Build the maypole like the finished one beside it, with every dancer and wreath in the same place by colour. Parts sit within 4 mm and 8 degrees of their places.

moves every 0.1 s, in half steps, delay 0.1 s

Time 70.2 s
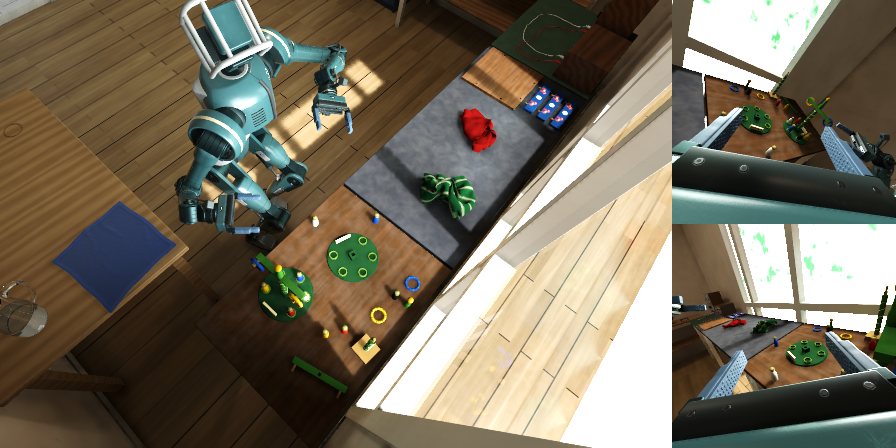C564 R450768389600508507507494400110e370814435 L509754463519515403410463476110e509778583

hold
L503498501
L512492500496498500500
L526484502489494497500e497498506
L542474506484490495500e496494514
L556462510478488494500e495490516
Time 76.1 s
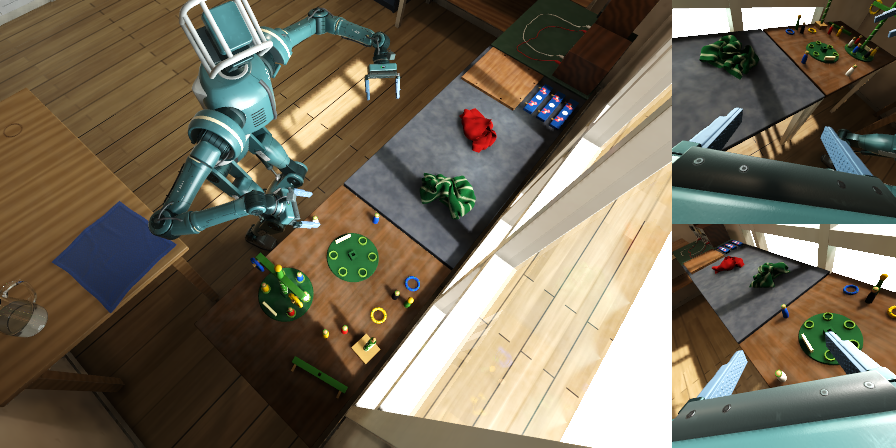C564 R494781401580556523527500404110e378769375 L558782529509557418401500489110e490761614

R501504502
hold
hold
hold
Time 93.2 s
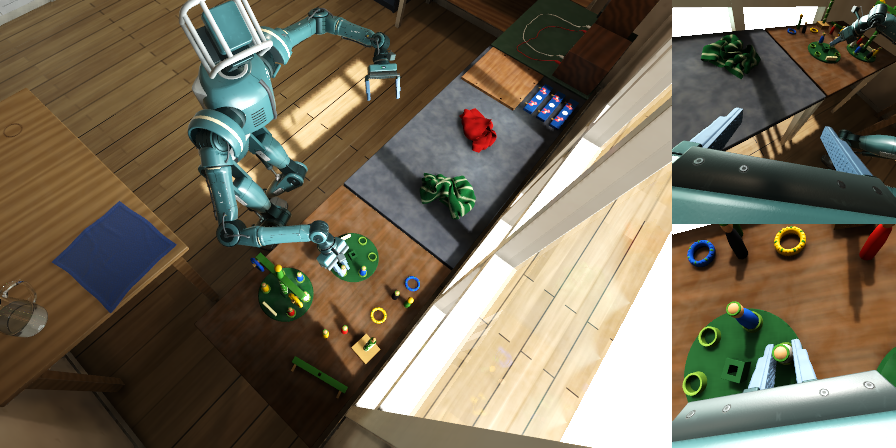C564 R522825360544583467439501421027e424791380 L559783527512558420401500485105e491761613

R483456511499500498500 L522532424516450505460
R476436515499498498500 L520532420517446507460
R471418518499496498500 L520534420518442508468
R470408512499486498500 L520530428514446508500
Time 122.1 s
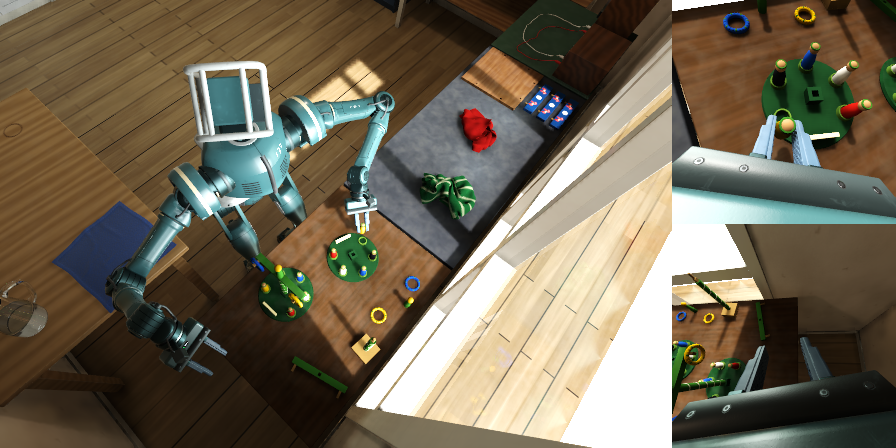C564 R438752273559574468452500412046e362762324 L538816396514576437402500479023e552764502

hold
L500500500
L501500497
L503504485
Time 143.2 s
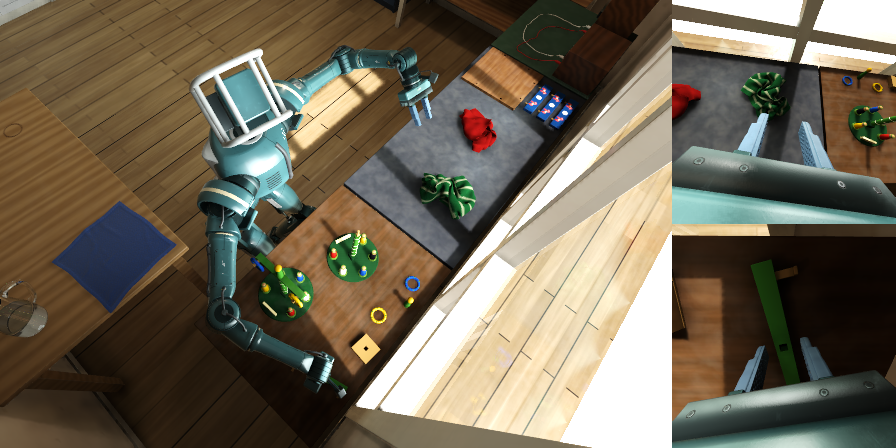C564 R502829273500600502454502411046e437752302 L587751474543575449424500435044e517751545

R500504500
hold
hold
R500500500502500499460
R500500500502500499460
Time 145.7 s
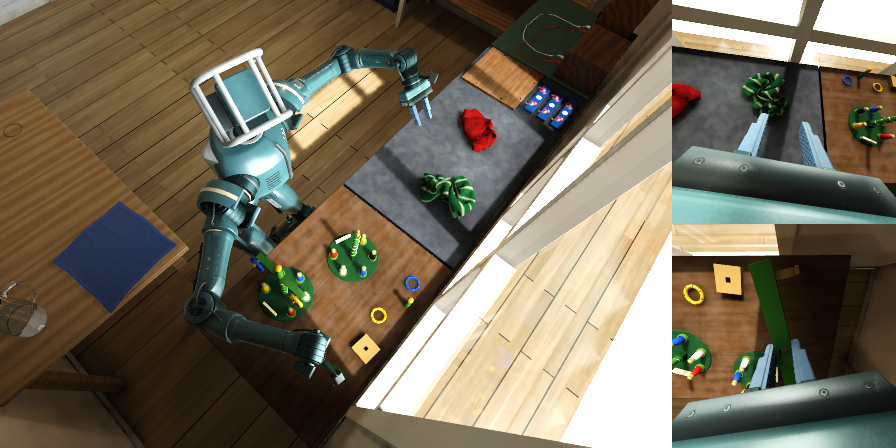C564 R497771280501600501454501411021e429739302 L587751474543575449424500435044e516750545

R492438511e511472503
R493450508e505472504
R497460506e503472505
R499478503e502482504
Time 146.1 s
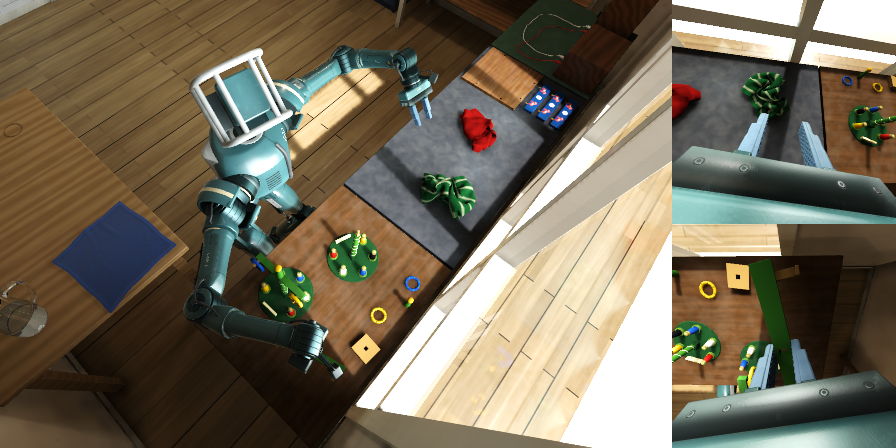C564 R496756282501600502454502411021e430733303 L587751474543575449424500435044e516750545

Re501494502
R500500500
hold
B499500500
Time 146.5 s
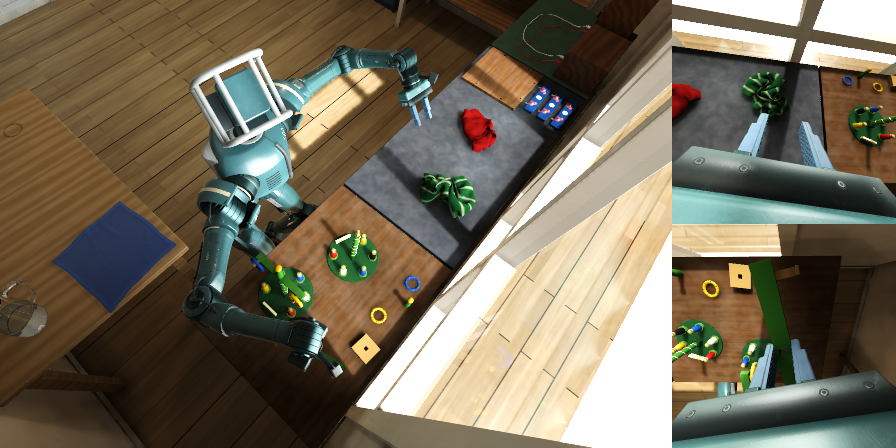C564 R495754283501600502454502411021e431731303 L587752474543575449424500435044e516751545

B492504500
B480510501
B467517502
L497498506499500498500 B456523502
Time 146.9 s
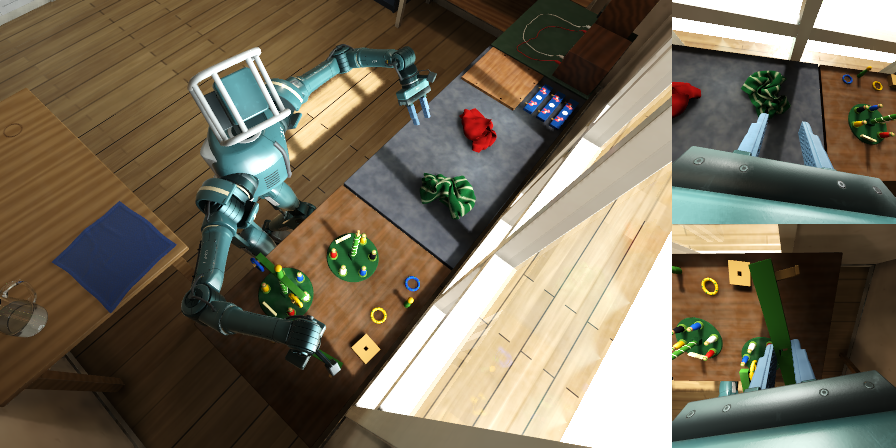C564 R493754285500600502454502411021e428731306 L585752476543575449424500435044e513751548

B450526502
B450525502
B454523502
L501500497 B463518502
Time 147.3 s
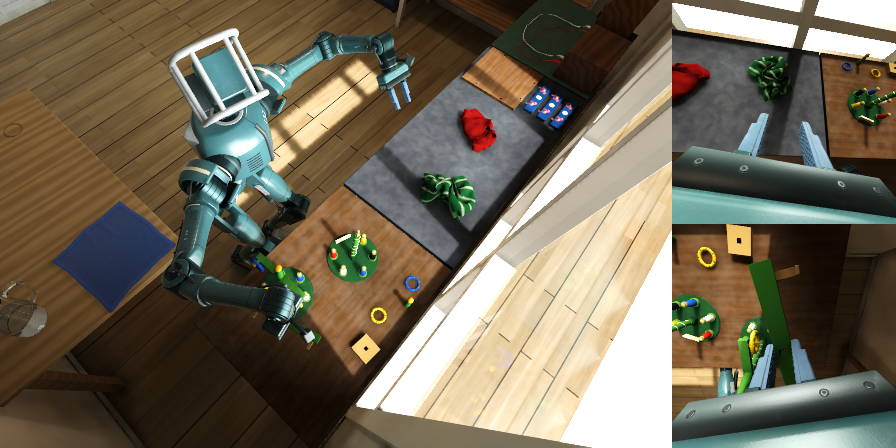C564 R477753303501600502455502411021e412731322 L568751495544574449424500435044e496751565

R502502499 B475512501
B490505501
hold
hold
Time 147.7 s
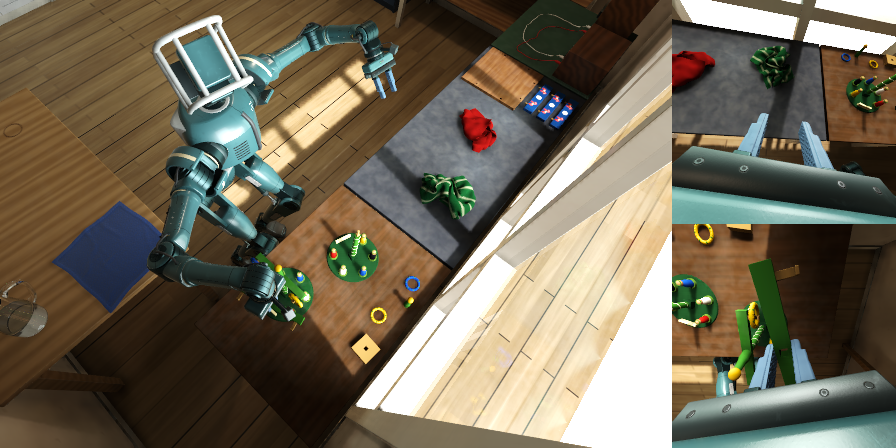C564 R468753312501600502455502411021e403731331 L557751504544574449424500434044e486751574

hold
hold
hold
hold
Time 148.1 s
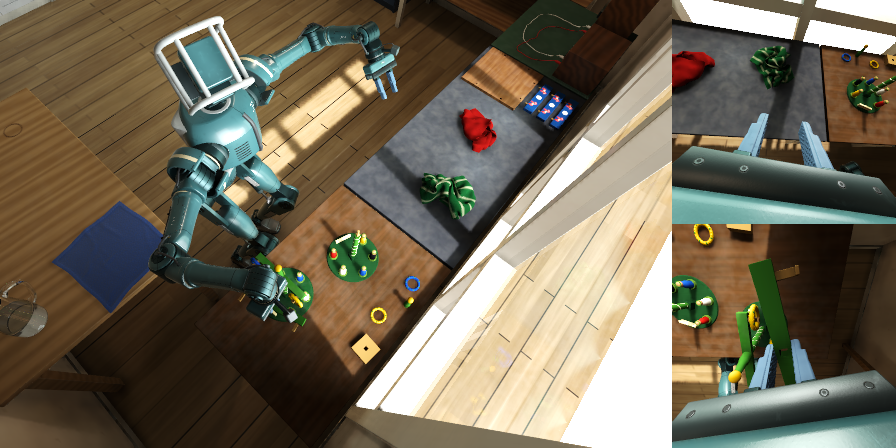C564 R469754311501600502455502411021e404731331 L558751503544574450424500434044e487751574

R515498515500512500500
R532494530500524500500
R554490548500540500500
R567490559500554500500
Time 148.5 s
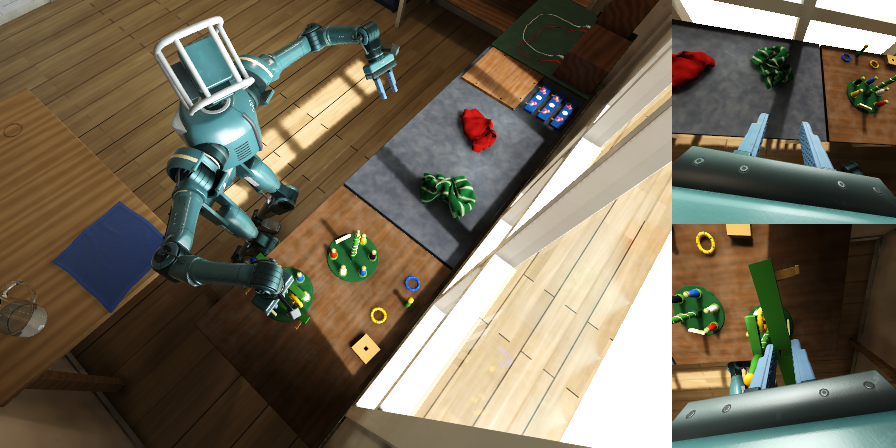C564 R474753316501600502444502417021e406730331 L558751504544574450424500434044e487751574

R572490565497562499500
R573488567499566498500
R570490565500568500500
R569494563500570500500e557472526
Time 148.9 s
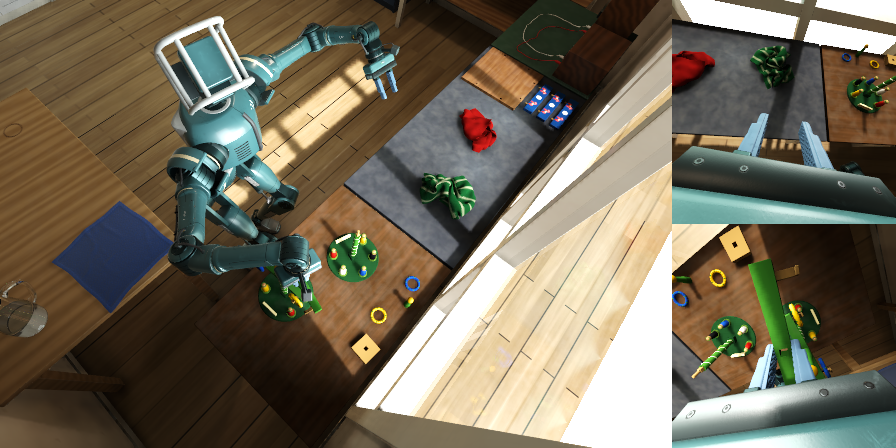C564 R489751330501600501413501451021e417726334 L558751504544574450425500434044e487751574

R568498561500570500500e555474529
R565500560499568498500e558478530
R564504558500568500500
R565506560500570500500
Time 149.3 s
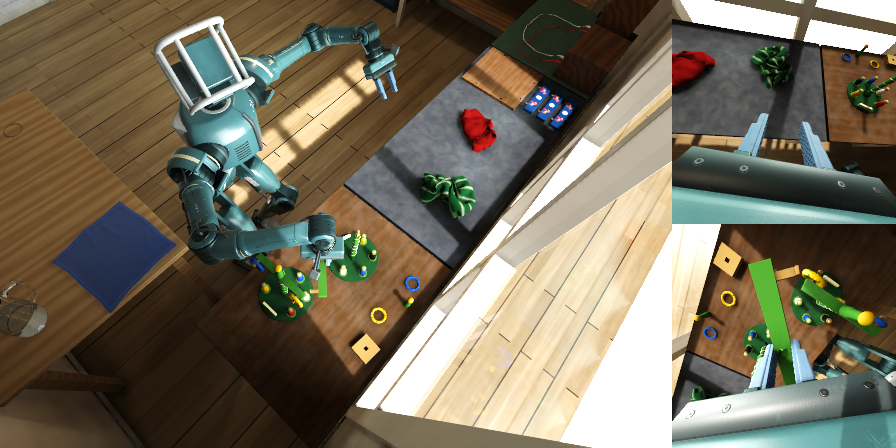C564 R503751344500600500400500501021e430720340 L558751504544574450425500434044e487751574

R566512562500568500500
R567514564499568498500
R568516561499568498500
R570520565502568499500
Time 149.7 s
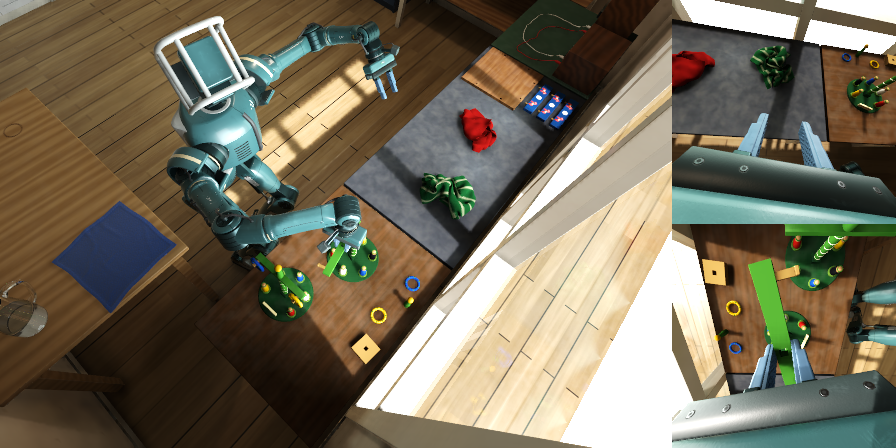C564 R518753357500600499414500550021e444718349 L558751504544574450425500434044e487751574

R569522563502564499500
R564526558500556500500
R548532547500540500500
R533542532499526498500
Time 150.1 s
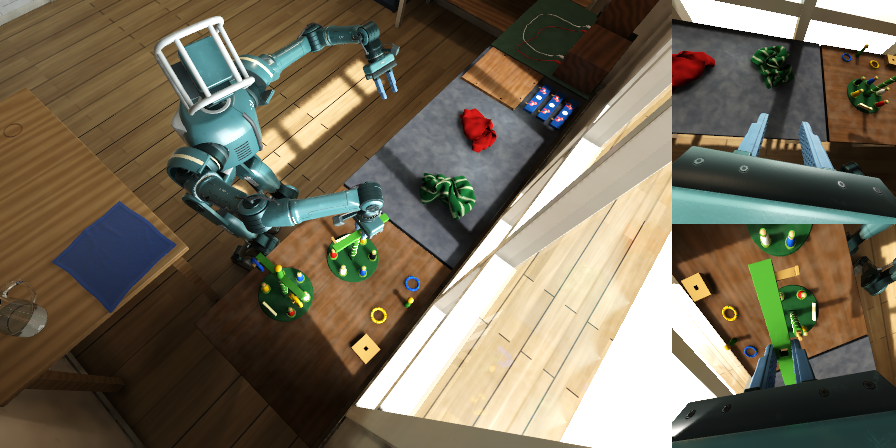C564 R532759371499600500444499583021e458719362 L558751504544574450425500434044e487751574

R518542515499514498500
R506534503
R500520500
hold
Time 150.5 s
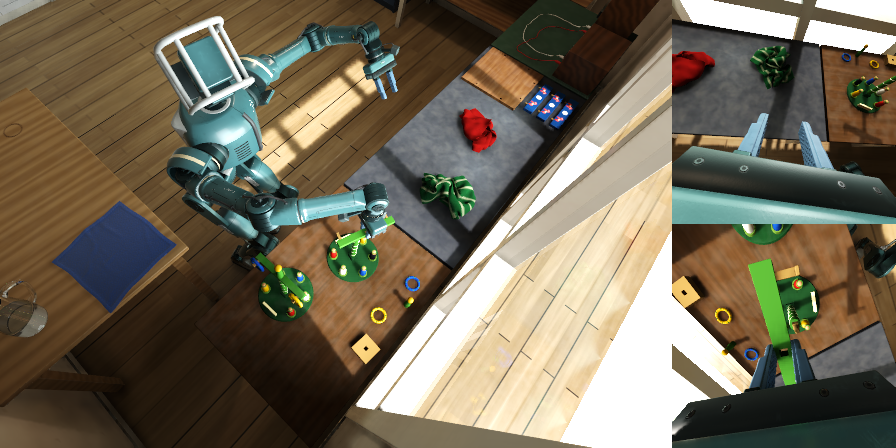C564 R535766374499600500452500588021e462723365 L558751504544574450424500434044e487751574

hold
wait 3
R502500499
hold
hold
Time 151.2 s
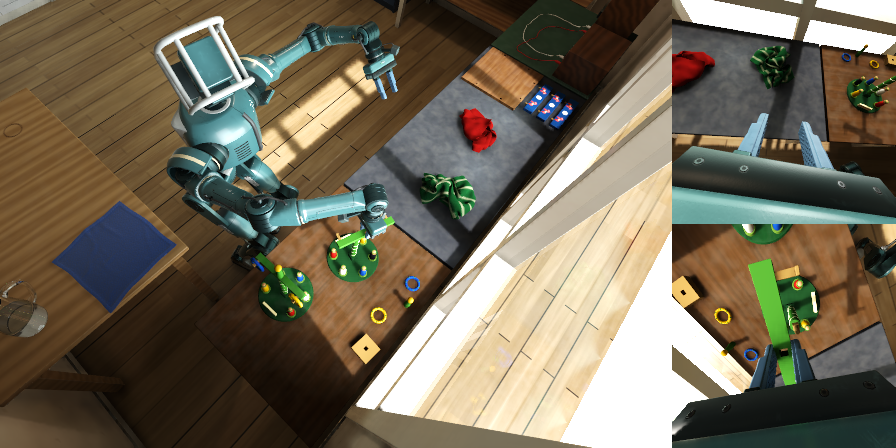C564 R535767374499600500452500588021e462723365 L558751504544574450424500434044e487751574

hold
R491504505502500499500
R482508512503500501500
R478508514503500501500
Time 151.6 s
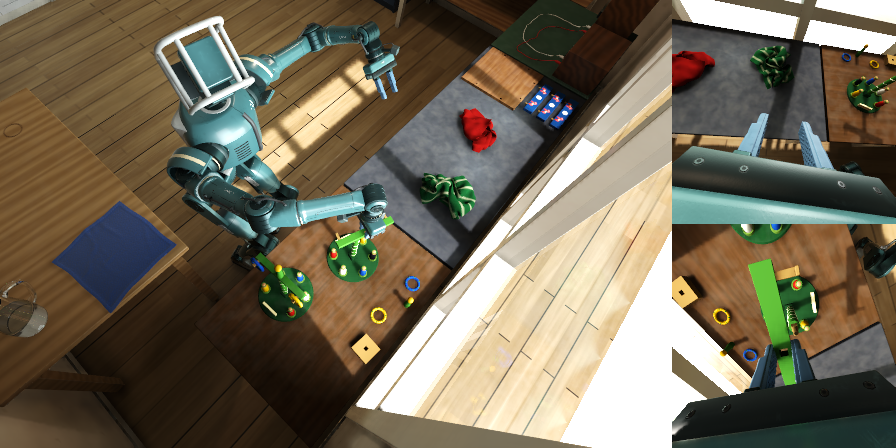C564 R535768374500600500452499587021e461723364 L558752504544574450424500434044e487751574

R478508514
R485508510
R492508507
R496516502
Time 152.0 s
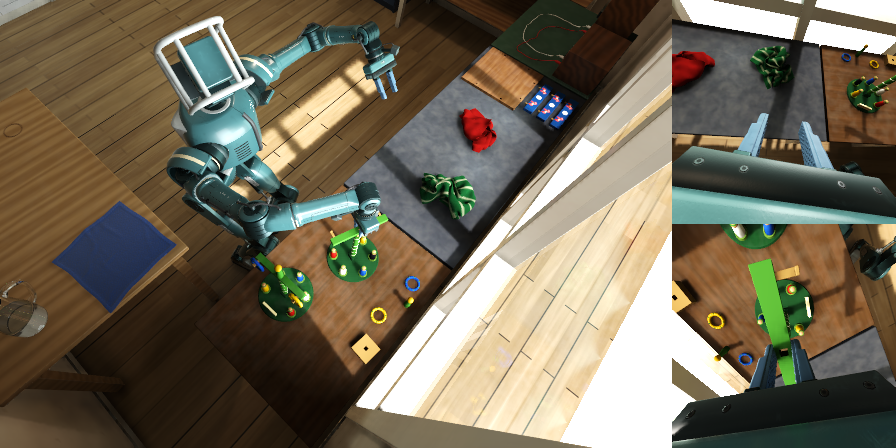C564 R530769377499600501452498587021e458723360 L558751504544574450424500434044e487751574

R498524501e498504496
R500528500e498504496
R500526500
R500524500
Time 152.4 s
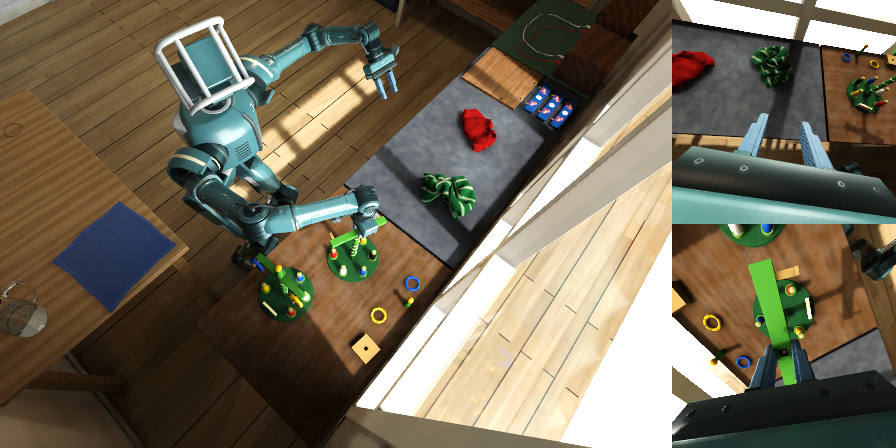C564 R530775377499600501452498588021e457724359 L558751504544574450424500434044e487751574

R500522500
R500516500
R500512500
hold
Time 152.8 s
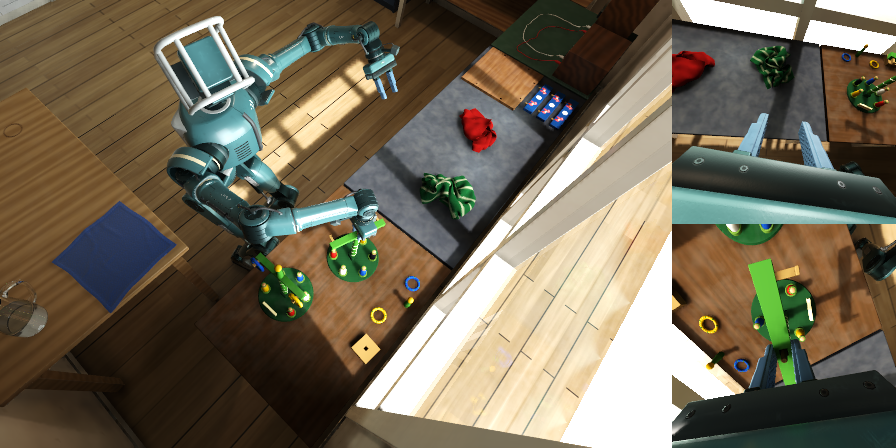C564 R530779377499600502452498588021e457726358 L558751504544574450424500434044e487751574

hold
hold
R500500500500500500523 L501516518500488500500
R500496500 L500532537500476500500
R500478500 L499540548500470500500
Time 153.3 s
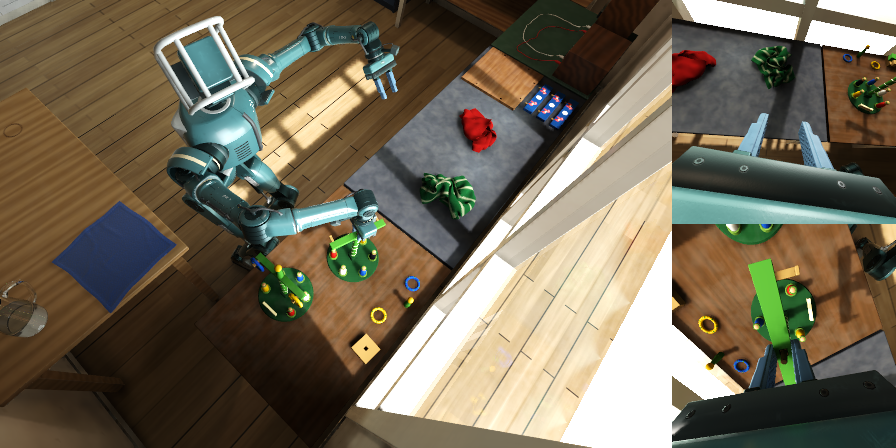C564 R530779377499600502452498588021e457726358 L559753505546574451427500432044e485751575

R499456498 L500540550500466500500
R494432494500498500500 L500540550500462500500
R489418488499492503500 L499540548500462500500
R477420471493472508500 L499540548500462500500
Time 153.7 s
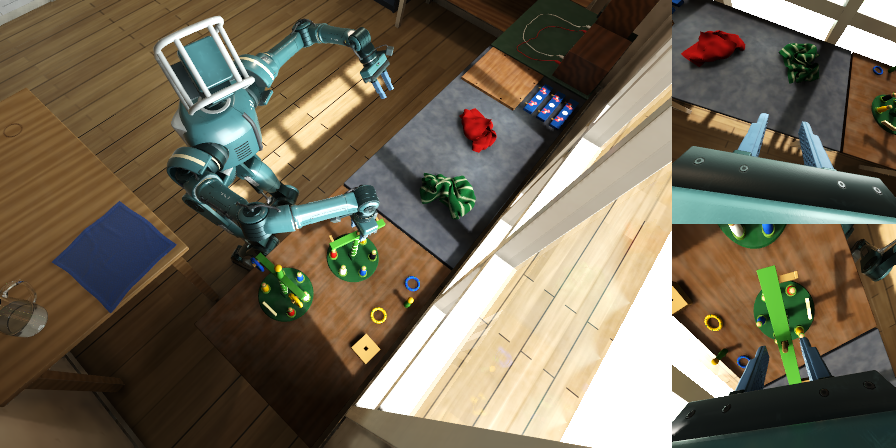C564 R529771377499600501451498587044e457723359 L559761515557574464446500416044e476751581

R464436456490450515500 L499540548500464500500
R456452444486440517500 L500542550500464500500
R455462443483440514500e471472489 L498540551500464500500
R457466442482438512500e463464486 L497536545500470500500
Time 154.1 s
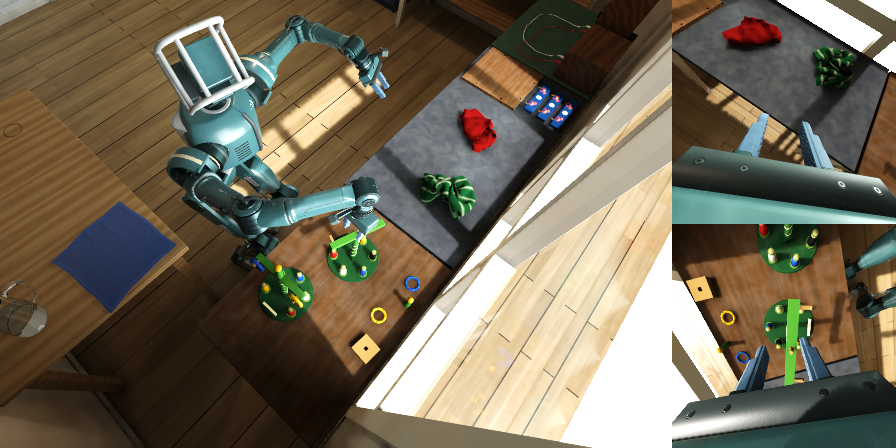C564 R523756368492599493426499568044e454717360 L558770526564574481472500404044e470750585

R460468444481440511500 L497530536500478500500
R462468443480440509500 L500518521500486500500
R464470447481440506500
R466470446480440504500 L500500500
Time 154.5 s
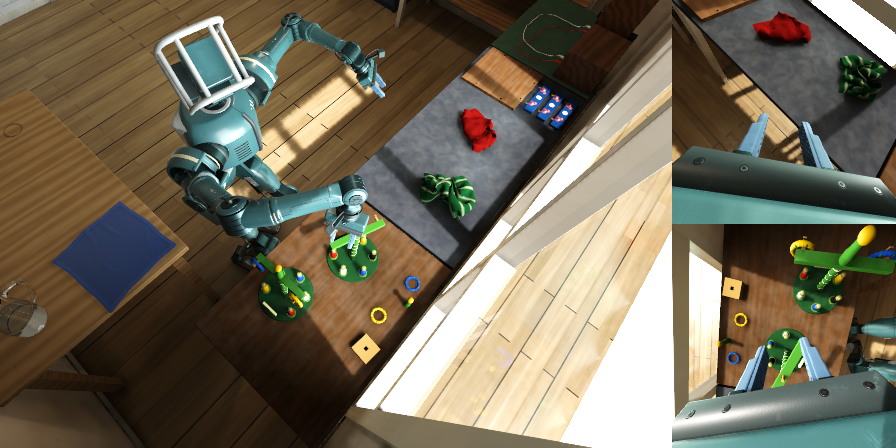C564 R514749355492596475404500528044e445711355 L558777534567574492489500401044e466749587

R468470449479440503500
R470468450479440500500
R470468450479440495500
R469468448480438493500
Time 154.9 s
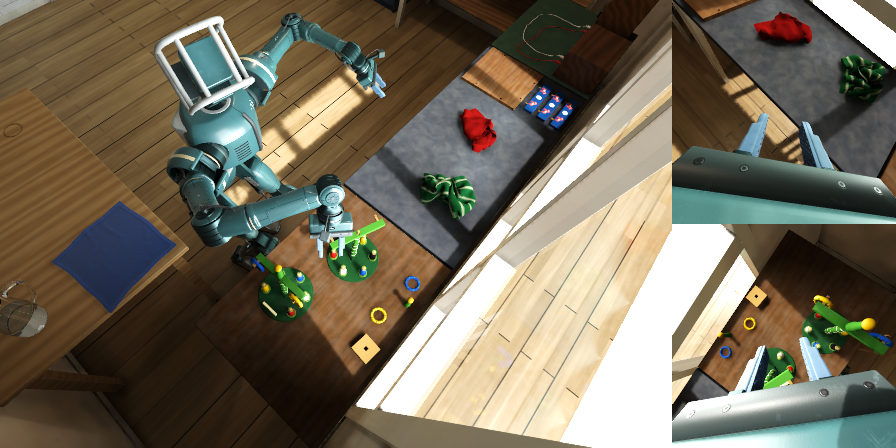C564 R507742344507591459402499483044e432709347 L558777534567574493489500401044e466749587

R470468450480440493500
R468466449482440492500
R469466451485440490500
R470468453486444487500
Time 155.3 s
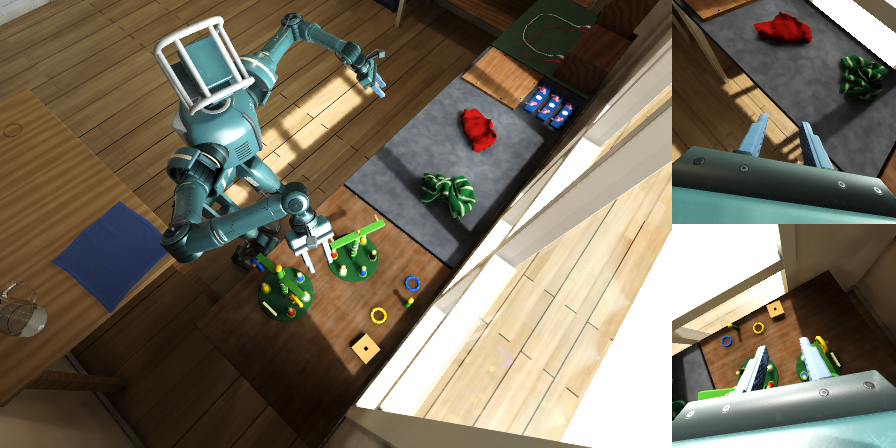C564 R500735333533583455419500441044e414715338 L558777534567574493489500401044e466749587

R470472457489452488500
R475476466492462490500
R481480474493472492500
R490490485497484495500
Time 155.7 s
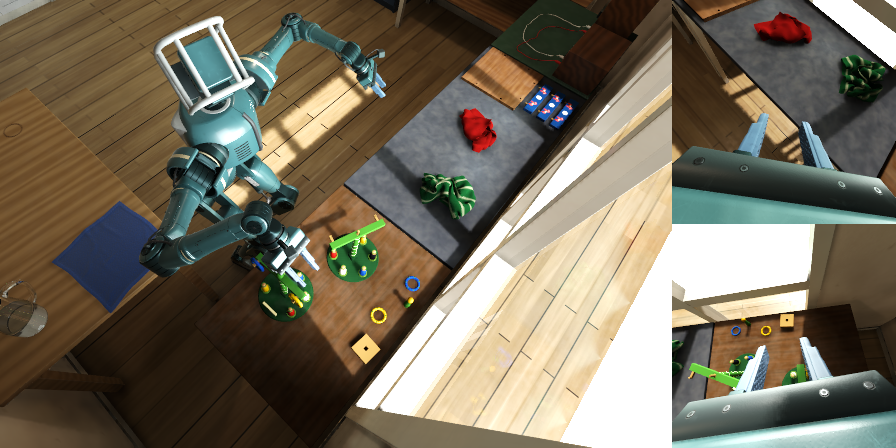C564 R494729324554576464444500417044e400725332 L558777534567574493489500401044e466749587

R497496495
hold
hold
hold
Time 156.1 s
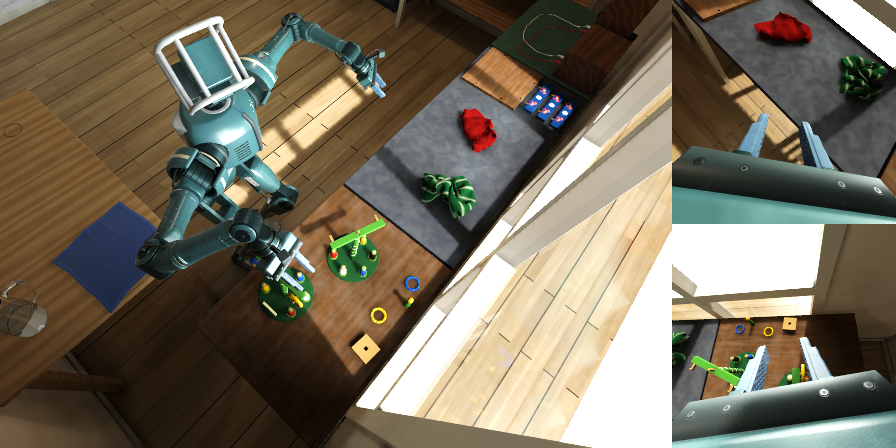C564 R492726322560574468453500412044e397727332 L558777534567574493489500401044e466749587

hold
R500502500
L502500499
hold
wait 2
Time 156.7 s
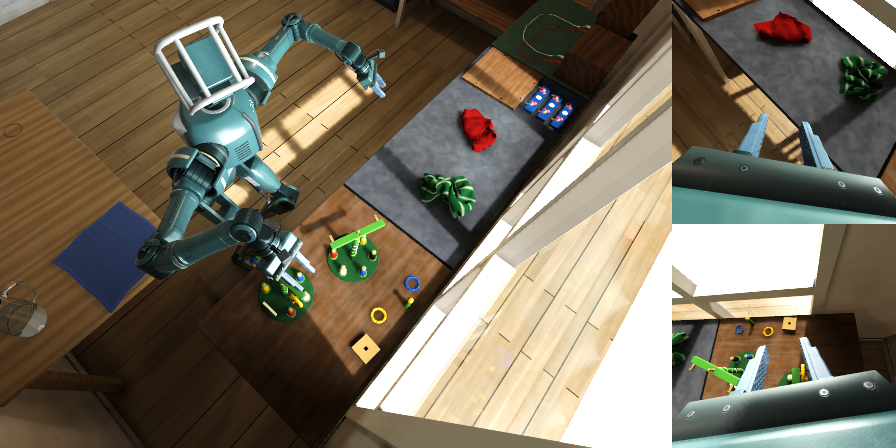C564 R492727322559574468452500412044e397727332 L558777534567574493489500401044e466749587

B501500498
B503500492
L500500500 B505500482
B508500472
B510500464
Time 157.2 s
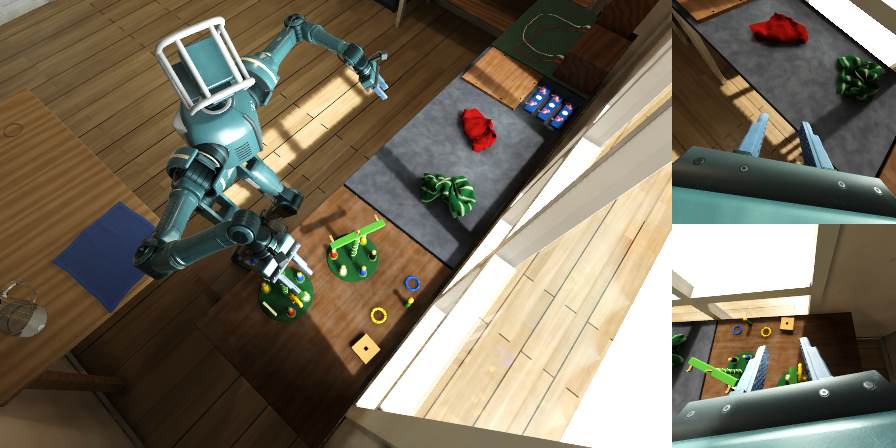C564 R490727319558574467450500413044e395727332 L561777530567574491487500401044e470749585

B512500456
B515500449
B517500442
B518500435
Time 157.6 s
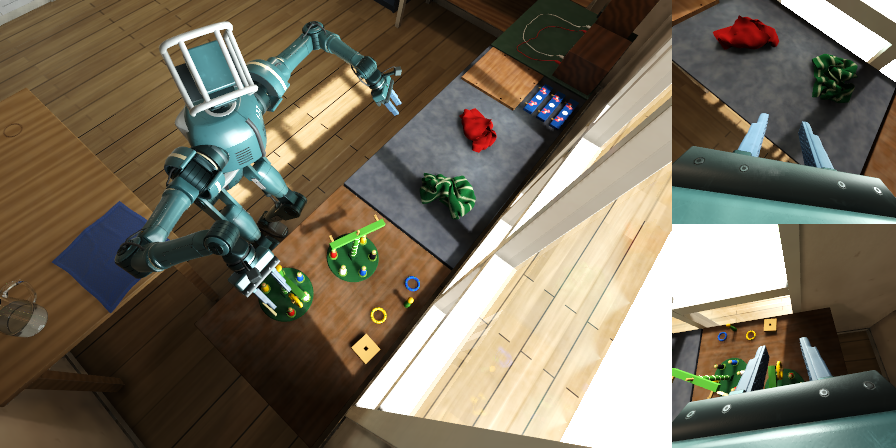C564 R475727308554574460439500420044e383727333 L573777507565574482474500403044e490749574

B519499429
R500500500 B521499425
R500500500501500502500 B522500422
B523500420
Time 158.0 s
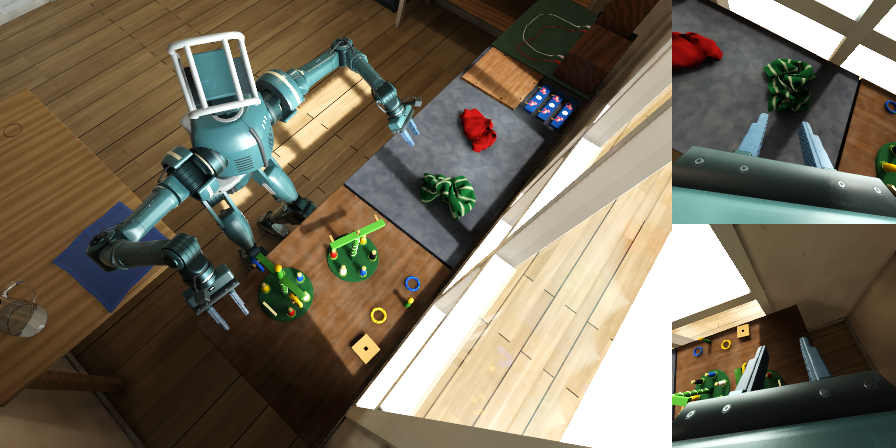C564 R448727294544574449424501435044e363727337 L586777468560574469454500411044e519749551

R501500502 B523499419
B522499420
B522499420
B522499422
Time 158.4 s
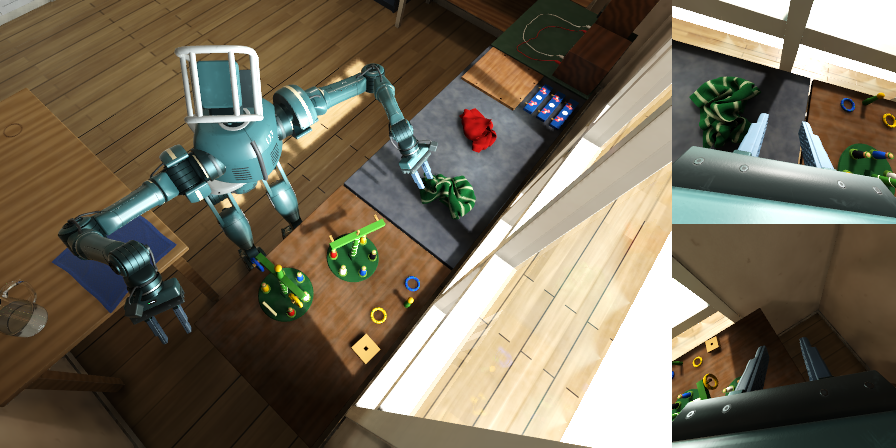C564 R420727286532575441412500452044e343727348 L591777427552574457437500423044e546749517

B521500426
B519500430
B518500436
B516500443
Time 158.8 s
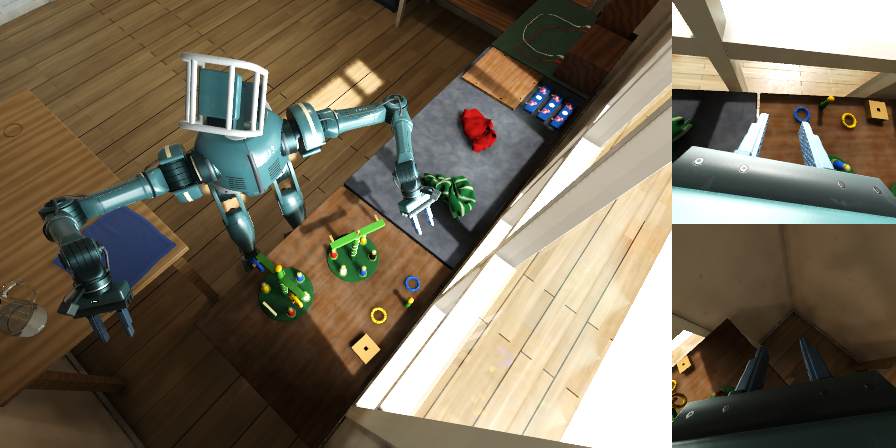C564 R383727284516575435403500477044e327727362 L585777376539574445419500442044e563749481

B515500449
B512500457
B510500465
B507500473
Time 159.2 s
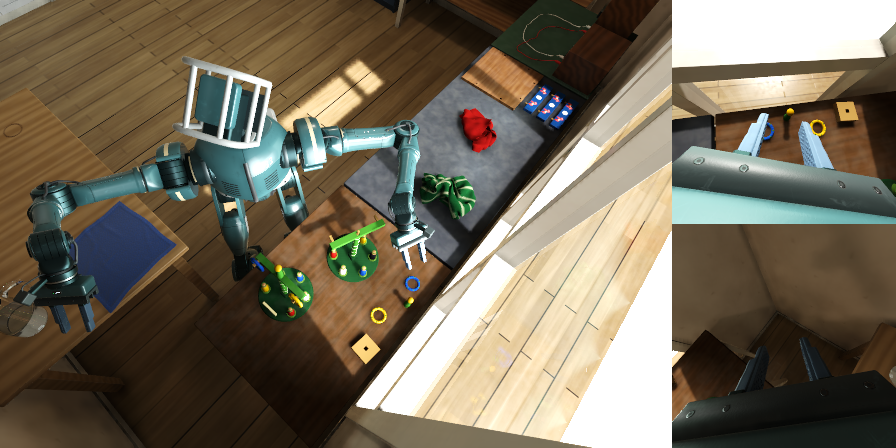C564 R361727288505575434400500492044e318727373 L575777348530574440411500455044e569749454

B505500482
hold
hold
hold
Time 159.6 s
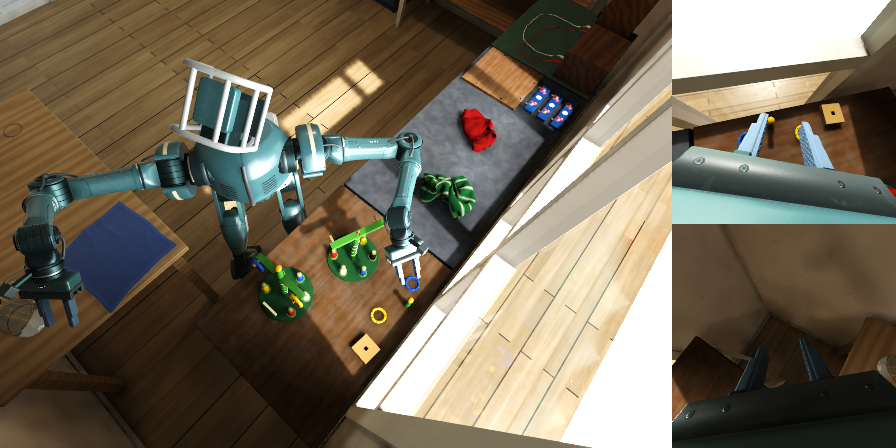C564 R353727290502575433400500498044e315727378 L570777337527574438408500460044e571749444

hold
hold
L506522499503510501500
L513544500505520502500
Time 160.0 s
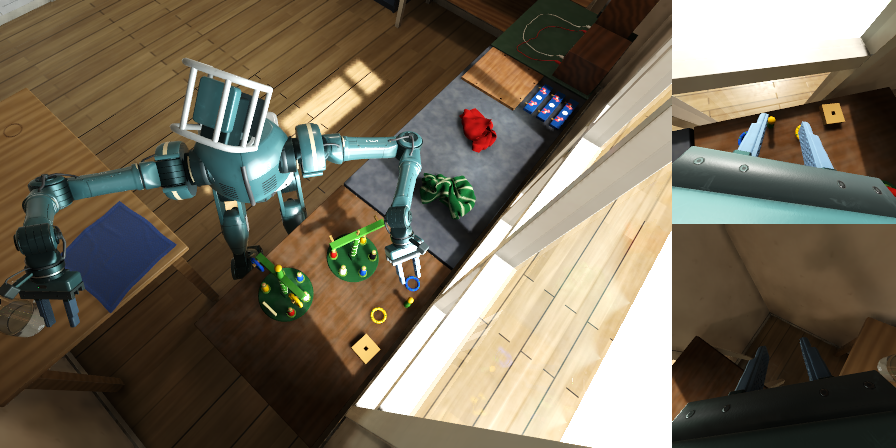C564 R353727290502575433400500498044e315727378 L570777338527574438408500460044e571749444

L519556501506526503500
L519562501508532502500
L517564502510536501500
L516562500509536500500
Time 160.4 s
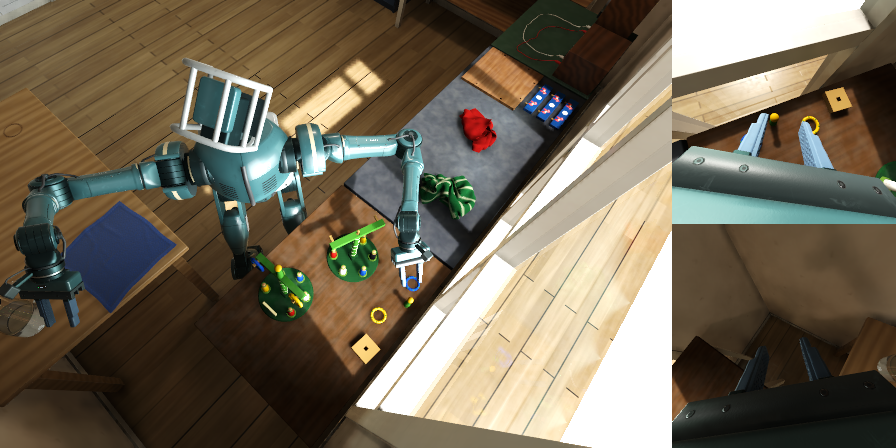C564 R353727290502575433400500498044e315727378 L573788338514578438402500478044e570749446

L517562502507534501500
L517558502507532501500
L517552502506526499500
L512542500506520499500
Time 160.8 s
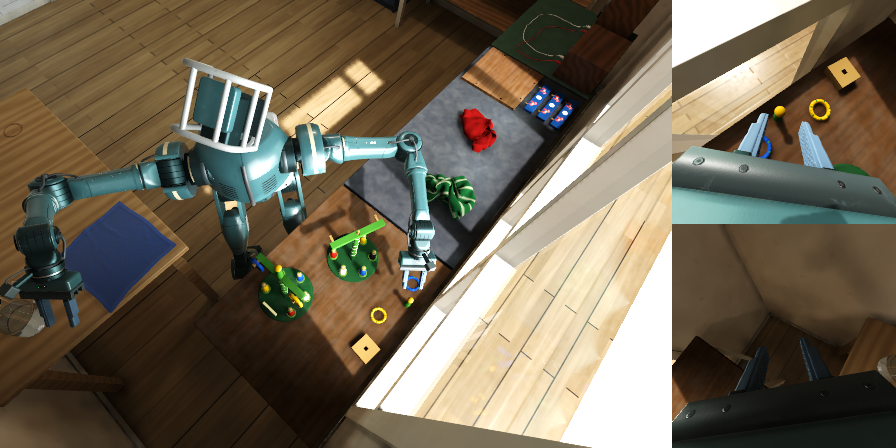C564 R353727290502575433400500498044e315727378 L576800338499581441400500501044e571751444

L507522501
L503506501
hold
hold
